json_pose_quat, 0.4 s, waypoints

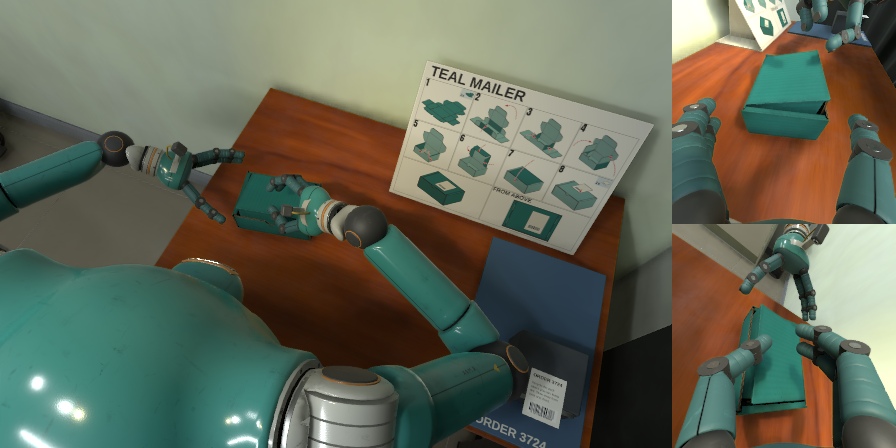R 405 28 883, 23 86 -46, 78 12 62, 26, tips 0 -22 145, 12 21 146, -12 22 146. L 429 154 828, 18 -90 -40, -98 -21 2, 126, tips 0 81 142, 12 -80 143, -12 -80 143. Base. Camera 22 -250 1644, 43 17 -89, 34 -94 -1
{"right": {"position": [0.405, 0.028, 0.883], "rotation": [0.139, -0.434, -0.736, -0.501], "gripper": 0.026, "thumb": [0.000, -0.022, 0.145], "index": [0.012, 0.021, 0.146], "middle": [-0.012, 0.022, 0.146]}, "left": {"position": [0.429, 0.154, 0.828], "rotation": [0.352, 0.655, -0.521, 0.420], "gripper": 0.126, "thumb": [0.000, 0.081, 0.142], "index": [0.012, -0.080, 0.143], "middle": [-0.012, -0.080, 0.143]}, "base": [0.000, 0.000, 0.000]}

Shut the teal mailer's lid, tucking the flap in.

{"right": {"position": [0.405, 0.028, 0.882], "thumb": [0.000, -0.022, 0.146], "middle": [-0.012, 0.021, 0.146]}, "left": {"position": [0.432, 0.152, 0.875], "rotation": [0.332, 0.710, -0.410, 0.466], "thumb": [0.000, 0.082, 0.142], "middle": [-0.012, -0.079, 0.143]}}
